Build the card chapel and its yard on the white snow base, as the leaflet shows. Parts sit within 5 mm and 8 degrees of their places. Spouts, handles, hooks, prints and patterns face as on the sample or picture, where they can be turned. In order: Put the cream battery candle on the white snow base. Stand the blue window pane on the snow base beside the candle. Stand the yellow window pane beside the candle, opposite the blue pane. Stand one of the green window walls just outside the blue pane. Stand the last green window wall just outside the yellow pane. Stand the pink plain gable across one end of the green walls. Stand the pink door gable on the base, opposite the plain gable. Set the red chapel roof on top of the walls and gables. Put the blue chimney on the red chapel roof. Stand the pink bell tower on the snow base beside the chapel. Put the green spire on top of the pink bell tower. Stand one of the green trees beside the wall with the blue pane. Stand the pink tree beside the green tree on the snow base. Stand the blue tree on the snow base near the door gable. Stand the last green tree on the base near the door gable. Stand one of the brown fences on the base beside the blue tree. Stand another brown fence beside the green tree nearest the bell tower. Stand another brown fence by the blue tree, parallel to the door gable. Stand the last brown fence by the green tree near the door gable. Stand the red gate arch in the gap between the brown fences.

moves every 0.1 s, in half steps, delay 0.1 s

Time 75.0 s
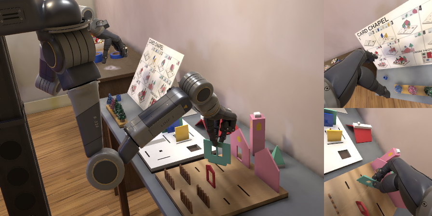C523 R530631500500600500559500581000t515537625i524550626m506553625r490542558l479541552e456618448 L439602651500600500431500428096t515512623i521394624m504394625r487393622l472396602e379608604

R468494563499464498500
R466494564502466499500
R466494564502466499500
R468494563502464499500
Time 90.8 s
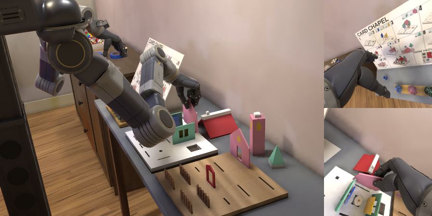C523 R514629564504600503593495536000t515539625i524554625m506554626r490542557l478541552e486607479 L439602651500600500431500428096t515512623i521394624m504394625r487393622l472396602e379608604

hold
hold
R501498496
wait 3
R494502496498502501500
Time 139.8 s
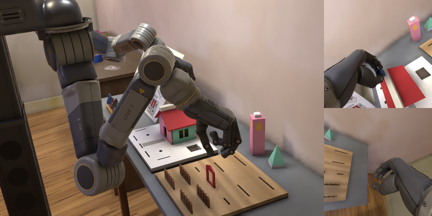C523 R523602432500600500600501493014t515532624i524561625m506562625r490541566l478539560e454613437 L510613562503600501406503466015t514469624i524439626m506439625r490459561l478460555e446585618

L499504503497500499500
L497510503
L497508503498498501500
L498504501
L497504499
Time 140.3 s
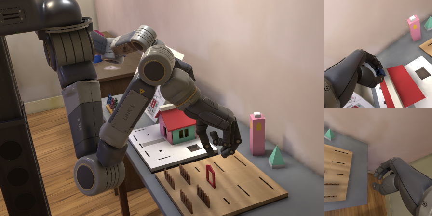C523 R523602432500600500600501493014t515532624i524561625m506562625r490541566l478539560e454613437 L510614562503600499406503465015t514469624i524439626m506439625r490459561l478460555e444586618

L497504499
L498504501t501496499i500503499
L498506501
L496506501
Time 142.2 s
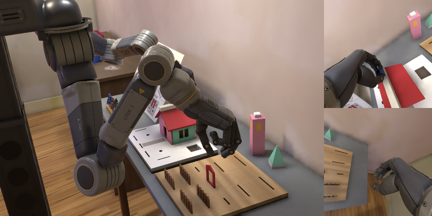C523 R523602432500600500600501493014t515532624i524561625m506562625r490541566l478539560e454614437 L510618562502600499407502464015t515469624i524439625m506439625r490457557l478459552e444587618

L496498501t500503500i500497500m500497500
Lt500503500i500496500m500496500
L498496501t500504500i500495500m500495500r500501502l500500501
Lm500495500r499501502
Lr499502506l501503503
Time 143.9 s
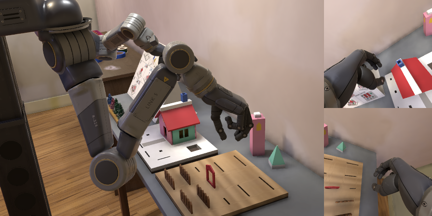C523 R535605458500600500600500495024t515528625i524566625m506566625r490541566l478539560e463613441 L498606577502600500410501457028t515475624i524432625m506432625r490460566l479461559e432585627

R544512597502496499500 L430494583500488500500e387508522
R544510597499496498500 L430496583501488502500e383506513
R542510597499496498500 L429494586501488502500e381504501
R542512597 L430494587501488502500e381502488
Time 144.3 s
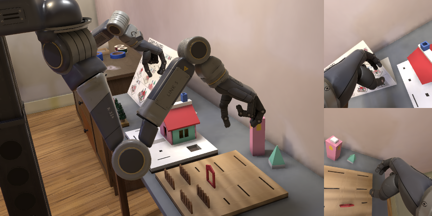C523 R545608480500600500600500497053t515513624i524581625m506580625r490541566l478539560e475610445 L483605596501600500414501450028t515475624i524432625m506432625r490460566l479461559e407587632

R543512595502498499500 L429494586501488502500e383502477
R543512595502496499500 L429494586501486502500e390502468
R543512595 L431494585500486500500e398500459
R544510597499498498500 L431494585500488500500e409498455
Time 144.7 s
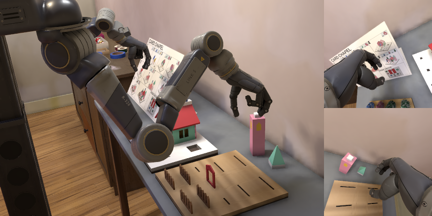C523 R555611501499600500600501500053t515513624i524581625m506580625r490541566l478539560e487604452 L468604615501600500419501442028t515475624i524432625m506432625r490460566l479461559e381587627

R541514594501496497500 L429494586501488502500e421496454
R535530577 L429494586501488502500e442506453
R527544556502498499500 L433492584500488500500e488552443
R515544529 L436494577500488500500e526578444
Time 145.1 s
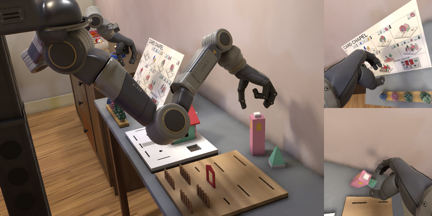C523 R564615521500600500600500502053t515513624i524581625m506580625r490541566l478539560e496598463 L453603635500600500424500435028t515475624i524432625m506432625r490460566l479461559e363588616

R505534507 L441498566501490502500e534562460
R499518498 L458498547501492502500e521530482
L474496527e511512494
L487496511503498501500
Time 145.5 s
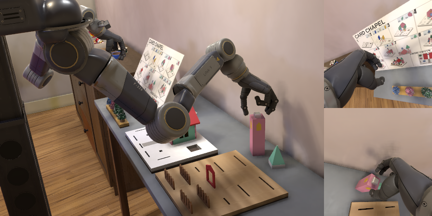C523 R566623526500600500600500502053t515513624i524581625m506580625r490541566l478539560e495599466 L441602649500600499430500429028t515475624i524432625m506432625r490460566l479461559e368600607

hold
hold
hold
L499500498
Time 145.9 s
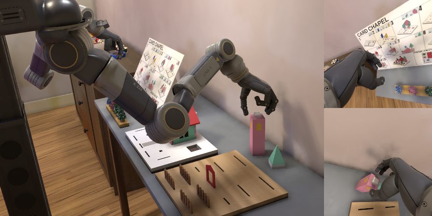C523 R566623526500600500600500502053t515513624i524581625m506580625r490541566l478539560e495599466 L440602651500600500430500428028t515475624i524432625m506432625r490460566l479461559e368601607

R499500496
R500500494
hold
hold
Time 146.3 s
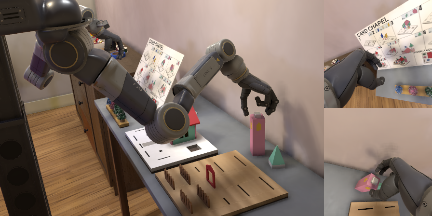C523 R567623525500600500600500502053t515513624i524581625m506580625r490541566l478539560e495600465 L440602651500600500430500428028t515475624i524432625m506432625r490460566l479461559e368601607

hold
R499504498
R499512498
R497524499
R497530499t500502500
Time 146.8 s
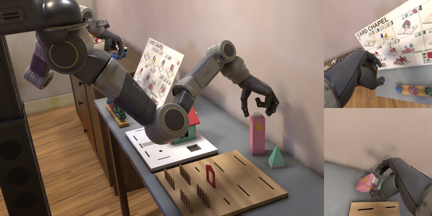C523 R567624525500600500600500502053t515513624i524581625m506580625r490541566l478539560e495600465 L440602651500600500430500428028t515475624i524432625m506432625r490460566l479461559e368601607

R499526498t501506500i500498500m500498500l501501499
R499518496t500502500l501500500
Rt500504500i500498500l500500499
Rt500499500l500500501
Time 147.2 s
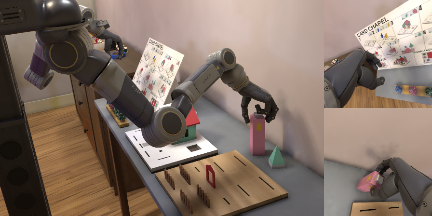C523 R567630525500600500600500502048t515516624i524580625m506579625r490541566l479539559e493602465 L440602651500600500430500428028t515475624i524432625m506432625r490460566l479461559e368601607

Rl500501500
Rt500504500i500495500m500496500l501500500
hold
R499500498i500495500m500496500
Rt500504500i500495500m500496500
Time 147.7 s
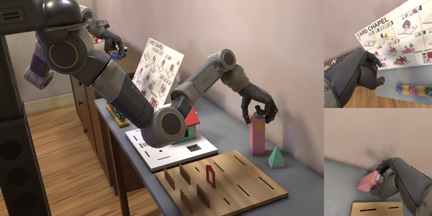C523 R566630525500600500600500502042t515519625i524575625m506576625r490541566l479539560e492602465 L440602651500600500430500428028t515475624i524432625m506432625r490460566l479461559e368601607

Rt500504500i500495500m500496500
Rt500499500i500501500m500496500
Rt500504499i500499500m500499500
Rt501509498i500497499m500499499r500500498l500500498
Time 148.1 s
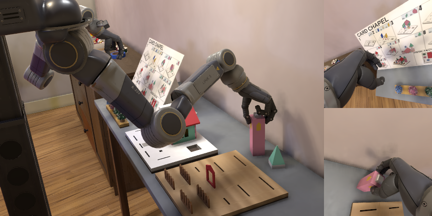C523 R567630525500600500600500502038t515519625i524573626m506572625r490541566l479539559e492602465 L440602651500600500430500428028t515475624i524432625m506432625r490460566l479461559e368601607

Rt501511498i500495499m500498499r500500497l500500497
Rm500496499l501500497
Rt500508499i499495499r500500497l501501497
Rr500500497
Rl500500498
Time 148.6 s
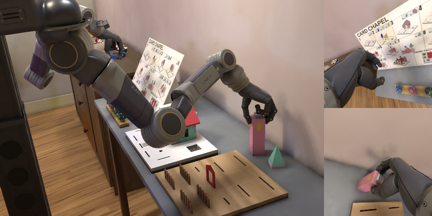C523 R567630525500600500600500502036t515522624i524572625m506573625r490540562l479539556e492602465 L440602651500600500430500428028t515475624i524432625m506432625r490460566l479461559e368601607

R497494499r500500497l500500498
R497488499
R499480498r500501497l500501498
R499472498
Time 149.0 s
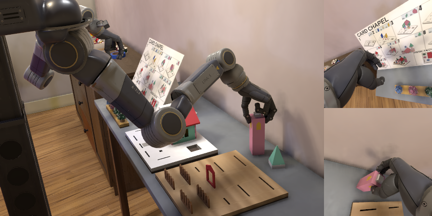C523 R566629525500600500600500502036t515522624i524572625m506573625r490540559l479540554e493602465 L440602651500600500430500428028t515475624i524432625m506432625r490460566l479461559e368601607

R499470498
R499476498r500501499l500501499
R499486498
hold
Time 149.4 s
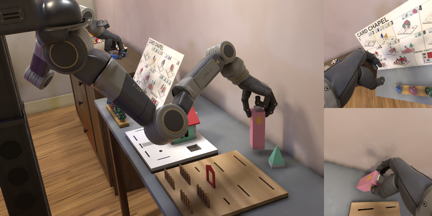C523 R567624525500600500600500502036t515522624i524572625m506573625r490541557l478541552e494600466 L440602651500600500430500428028t515475624i524432625m506432625r490460566l479461559e368601607

Rr499501499l500501499
hold
hold
R487496498500498500500
R471494502500494500500
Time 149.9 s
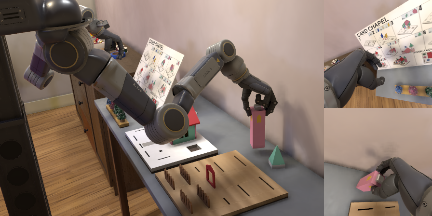C523 R566623525500600500600500502036t515522624i524572625m506573625r490543556l478542551e495600466 L440602651500600500430500428028t515475624i524432625m506432625r490460566l479461559e368601607

R444492505500490500500e484514487
R422490509500486500500
R409488512500482500500
R399486514498480501500
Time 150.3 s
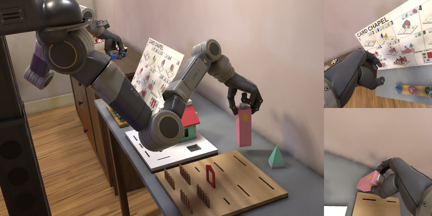C523 R553621527500600500599500511036t515522624i524572625m506573625r490543556l478542551e491603463 L440602651500600500430500428028t515475624i524432625m506432625r490460566l479461559e368601607

R397486514498480501500
R395486515498480501500
R395486515498480501500e473518497
R399490514498482501500e476516498
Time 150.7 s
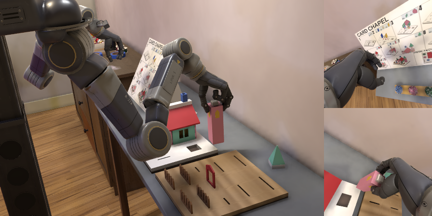C523 R531618531501600499597499526036t515522624i524572625m506573625r490543556l478542551e483610462 L440602651500600500430500428028t515475624i524432625m506432625r490460566l479461559e368601607

R416502509498484501500e472518500
R439516507500488500500e467518497
R469524503501494502500
R491524499
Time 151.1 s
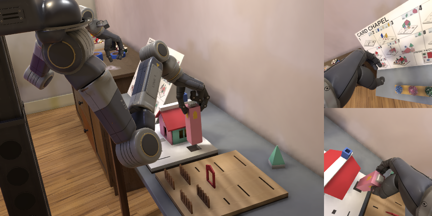C523 R514620534501600499593499536036t515522624i524572625m506573625r490543556l478542551e476614462 L440602651500600500430500428028t515475624i524432625m506432625r490460566l479461559e368601607

R499516498
R499504498
hold
hold
R499506498
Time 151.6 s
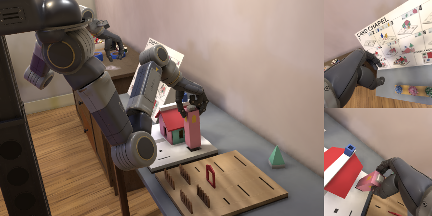C523 R514623534500600499593500536036t515522624i524572625m506573625r490543556l478542551e473615461 L440602651500600500430500428028t515475624i524432625m506432625r490460566l479461559e368601607

R501512497
R501510496
R499504496
R499502498
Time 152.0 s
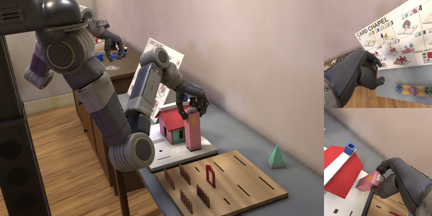C523 R514625533500600499593500536036t515522624i524572625m506573625r490543556l478542551e471616461 L440602651500600500430500428028t515475624i524432625m506432625r490460566l479461559e368601607

R499504498
R499504498
R499506498
R499506498
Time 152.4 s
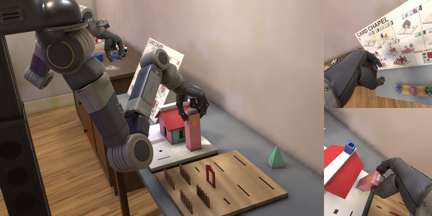C523 R514626534500600499593500536036t515522624i524572625m506573625r490543556l478542551e470616461 L440602651500600500430500428028t515475624i524432625m506432625r490460566l479461559e368601607

R499506496t502508499m500496499
hold
R499502498
hold
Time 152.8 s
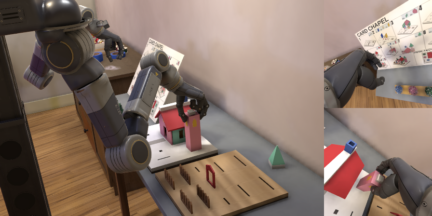C523 R514627533500600499593500536036t515521624i524572625m506572625r490543556l478542551e469616460 L440602651500600500430500428028t515475624i524432625m506432625r490460566l479461559e368601607

hold
R499506496500498500500
R499510496
R499512496
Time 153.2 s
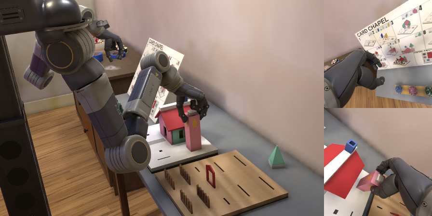C523 R514627533500600499593500537036t516521624i524572625m506572625r490543556l478542551e469617460 L440602651500600500430500428028t515475624i524432625m506432625r490460566l479461559e368601607

R497512499502500499500
Rt500509499
hold
R499504496
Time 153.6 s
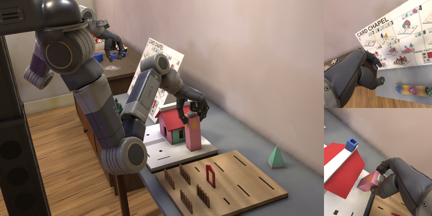C523 R514629533501600500593499537036t516522625i524572625m506572625r490543556l478542551e466617460 L440602651500600500430500428028t515475624i524432625m506432625r490460566l479461559e368601607

hold
Rt500506499i500497500m500497499
R497502499t500502500i500499500m500499500
R497500499t500499500i500501500m500501500
R499498498t500498500i500502500m500502500
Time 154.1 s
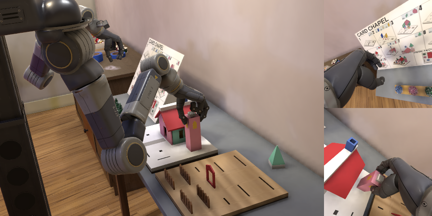C523 R514629533501600500593499537036t516521625i524573625m506572625r490543556l478542551e466617460 L440602651500600500430500428028t515475624i524432625m506432625r490460566l479461559e368601607

Rt500497500i500503500m500503500
Rt500496500i500504500m500504500
R499496496t500494500i500504500m500504500r500500503l501498503
Rt500496500i500503500m500503500r500499504l501497504
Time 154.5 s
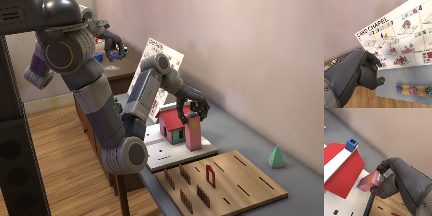C523 R514629533501600500593500537043t516518625i524576625m506576625r490543556l478542551e467617460 L440602651500600500430500428028t515475624i524432625m506432625r490460566l479461559e368601607

Rm500502500r500498507l500499504
R499498498i500501500r500499504l500499502
Rr500500504l501498503
R497498499r500500502l501498503
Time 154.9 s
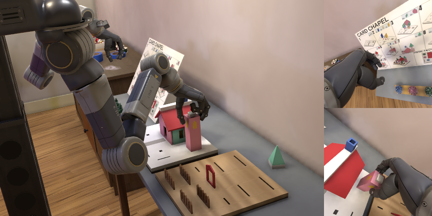C523 R514628533501600500593499537050t515514625i524579625m506579625r490541562l478540555e467617460 L440602651500600500430500428028t515475624i524432625m506432625r490460566l479461559e368601607

R497488499r500500502
R499472498r500500502
R499450498l500501501
R502432495t500499499i500502500m500502500r500499501
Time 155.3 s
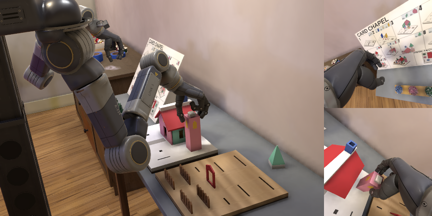C523 R514625533501600500593499537050t515514625i524579625m506579625r490541565l479538558e469616461 L440602651500600500430500428028t515475624i524432625m506432625r490460566l479461559e368601607

R523432487500504500500l500501501
R547450476500508500500t500499500e555468499
R566488465500510500500
R580520458500514500500
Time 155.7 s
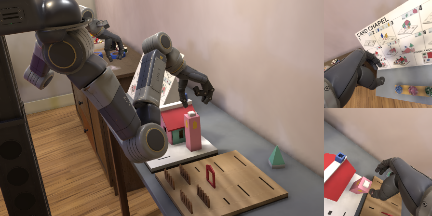C523 R520612531501600499594499534053t515513624i524581625m506581625r490540566l478539559e482610462 L440602651500600500430500428028t515475624i524432625m506432625r490460566l479461559e368601607

R584536456500516500500
R585538458502514499500
R585540458502514499500
R585538458500514500500
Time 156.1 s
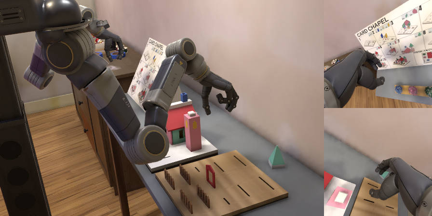C523 R538618522500600500597500524053t515513625i524581625m506581625r490540566l478539559e481610458 L440602651500600500430500428028t515475624i524432625m506432625r490460566l479461559e368601607

R585538458500514500500
R585538458501516497500e517486489
R585536458501516497500
R583538459499514498500
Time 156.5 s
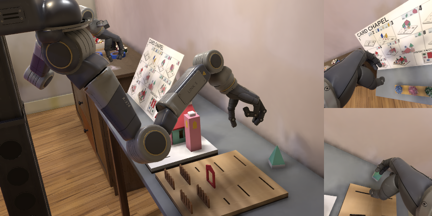C523 R557627514500600500599500513053t515513625i524581625m506581625r490540566l478539559e483608456 L440602651500600500430500428028t515475624i524432625m506432625r490460566l479461559e368601607

R576550464499512498500
R566562470501512497500
R543570478501508497500
R521570488499504498500
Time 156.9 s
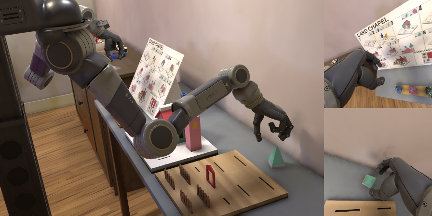C523 R574638506500600500600500503053t515513625i524581625m506581625r490540566l478539559e487605456 L440602651500600500430500428028t515475624i524432625m506432625r490460566l479461559e368601607

R507556495
R500534500 L497498499
R498516501
hold
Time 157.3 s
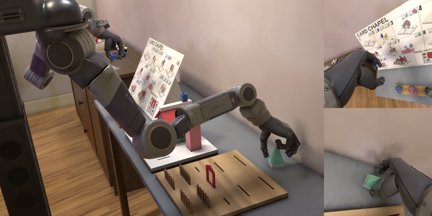C523 R577650504500600500600500501053t515513625i524581625m506581625r490540566l478539559e486606458 L440602651500600500430500428028t515475624i524432625m506432625r490460566l479461559e368601607

hold
R497498499
R497500499
R499510498
R499522498t500501500
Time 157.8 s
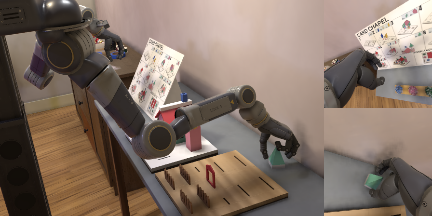C523 R577651504500600500600500501053t515513625i524581625m506581625r490540566l478539559e486607458 L440602651500600500430500428028t515475624i524432625m506432625r490460566l479461559e368601607

R497528499t500505499i500498500m500498500r500501499l501500499
R497524499502500499500t500502500r500501500l501500500
R497514499t500504500i500498500
R499504498t500499500r500500501l500500501
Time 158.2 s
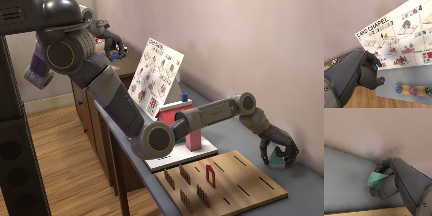C523 R577657504500600500600500502048t515516624i524579625m506579625r490541566l479539559e485607459 L440602651500600500430500428028t515475624i524432625m506432625r490460566l479461559e368601607

hold
Rt499503500i500496500m500496500
Ri500495500
Rt500504500i500495500m500496500
Rt500504500i500495500m500496500
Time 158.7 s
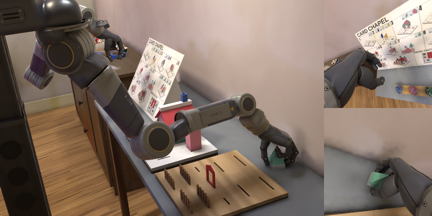C523 R577657504500600500600500501043t515518624i524576625m506576625r490540566l479539560e485608459 L440602651500600500430500428028t515475624i524432625m506432625r490460566l479461559e368601607

Rt500504500i500495500m500496500
Rt500499500i500499500m500496500
Rt500501500i500499500m500501500
Rt501506499i500498500m500499500r500500499l500500499
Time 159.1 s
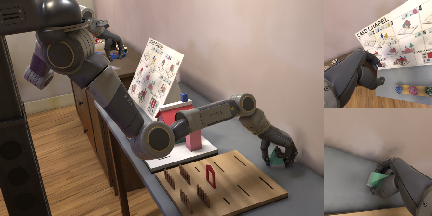C523 R577657504501600500600499501038t515519625i524572626m506572625r490540566l479539560e485607459 L440602651500600500430500428028t515475624i524432625m506432625r490460566l479461559e368601607

Rt501508499i500497500r500500497l501500497
Rm500497499
Ri499495499r500500497
Rr500500497l500500498
Rl500500498
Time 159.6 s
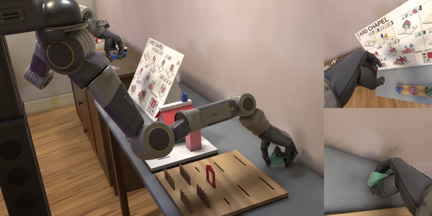C523 R577657504501600500600499501037t515521624i524572626m506573625r490540563l479539557e485607459 L440602651500600500430500428028t515475624i524432625m506432625r490460566l479461559e368601607

Rt500506499r500500497l500501498
R499492498e507494495
R499484498
R499476498i500496499r500501499l500501499
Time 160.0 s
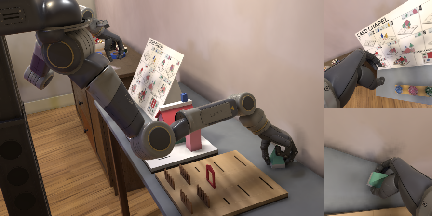C523 R577656504501600500600499501036t515521624i524572626m506572625r490540560l479540554e485607458 L440602651500600500430500428028t515475624i524432625m506432625r490460566l479461559e368601607

R497472499
R497474499
R499480498
R499488498
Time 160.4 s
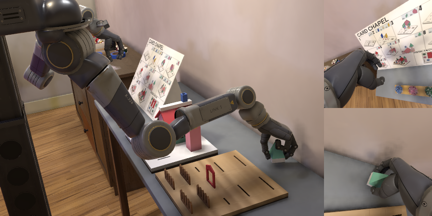C523 R577651504501600500600499501036t515521624i524571625m506572625r490541559l478541554e486607458 L440602651500600500430500428028t515475624i524432625m506432625r490460566l479461559e368601607

hold
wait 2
R496492508500498500500
R492482518500496500500
R483468534500494500500
